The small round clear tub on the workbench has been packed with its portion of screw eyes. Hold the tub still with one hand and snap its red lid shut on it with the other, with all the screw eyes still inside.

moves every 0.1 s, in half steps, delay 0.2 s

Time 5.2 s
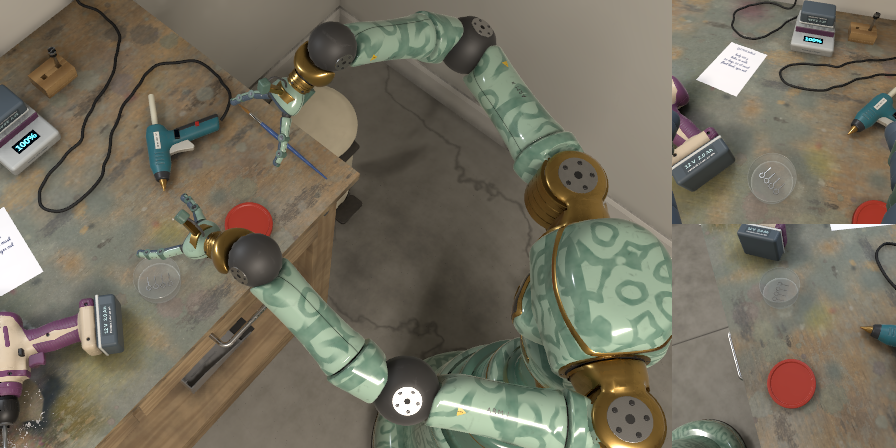C565 R478756412436566460446500584083t500440590i500559591e559753450 L449756374424546547553500585083t500550596i500451597e530756317

R502508498e496510498 L506506498e500508506
R502518498e494524498 L504518496e498516502
R502526498e490538498 L504528496e496524498
R502534496e490548498 L504534496e496532498
R504542496e492554498 L504542496e496540496
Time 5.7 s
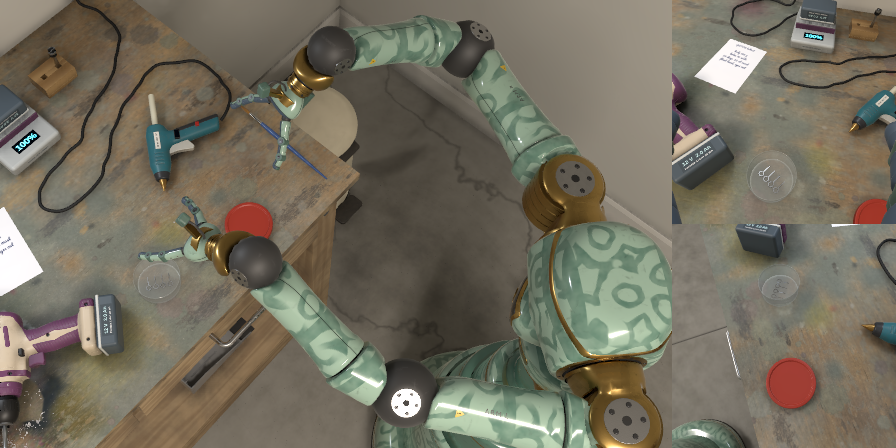C565 R477761412436566460446500584083t500440590i500559591e559758450 L449761374424546547553500585083t500550596i500451597e530759316

R504550498e494556500 L504550496e494544494
R502552498e494556500 L504552498e494546496
R502548498500500500500e492552500 L504548498e494546498
R504542498e492550498 L504542496e494544498
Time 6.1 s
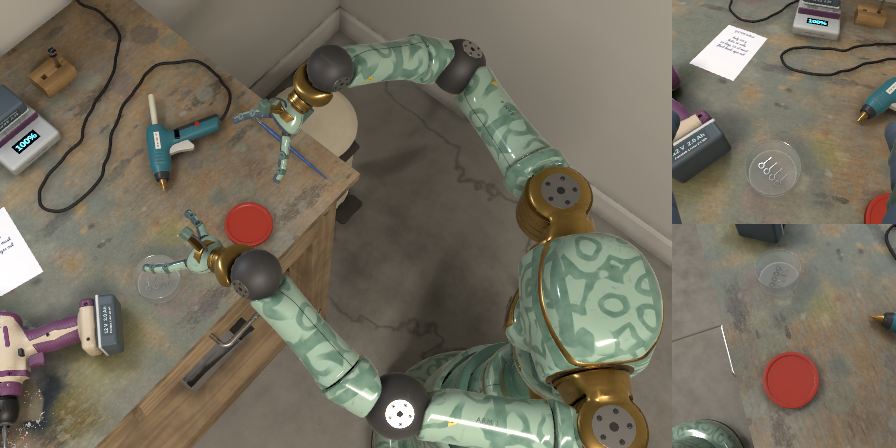C565 R477771412436566460446500584083t500440590i500559591e558770450 L449771374424546547552500585083t500550596i500451597e528769314

R504538498e492548498 L506540496e494542496
R502536498e492544498 L506536498e494538498
R502540498e492546498 L504540498e494540500
R502536498e492544498 L504536498e494538500
